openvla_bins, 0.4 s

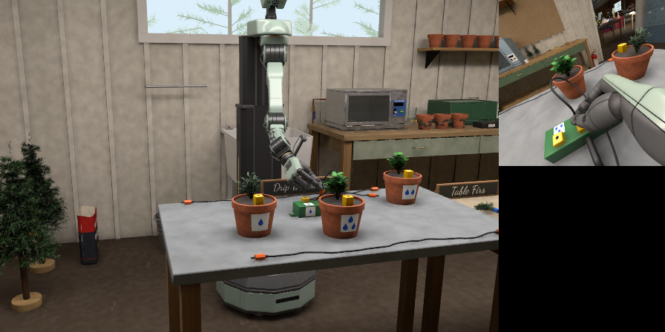R 261 80 1732, 75 64 -17, -39 22 -89, 0, tips 26 43 150, 25 62 150, 8 54 76, -13 52 68. Base. Camera 543, 0 -98 -21

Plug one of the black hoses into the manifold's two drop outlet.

128 116 125 128 128 128 0 127 115 132 126 142 132 128 127 132 128 126 132 128 128 128
